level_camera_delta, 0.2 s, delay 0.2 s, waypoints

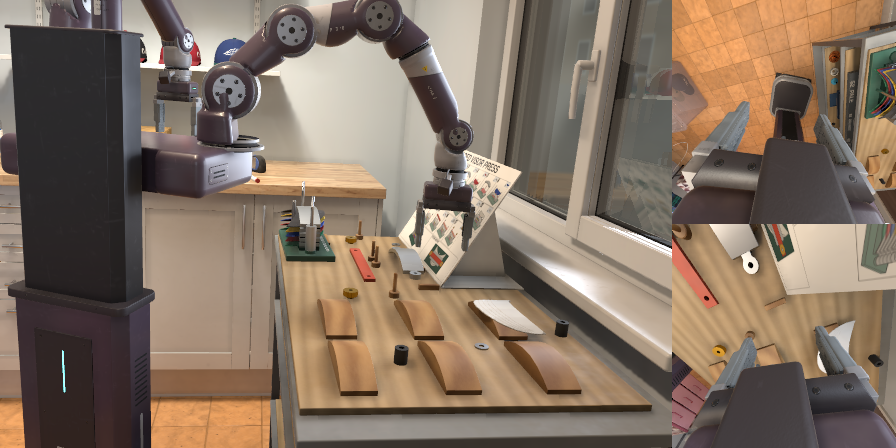R 240 327 1236, -1 100 1, 100 1 -8, 86. L -405 165 1621, 0 100 0, 95 0 -30, 94. Base. Camera 455, 1 24 97, 100 -6 0

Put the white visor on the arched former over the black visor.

R592527411500508499500 L500500500 B500501500
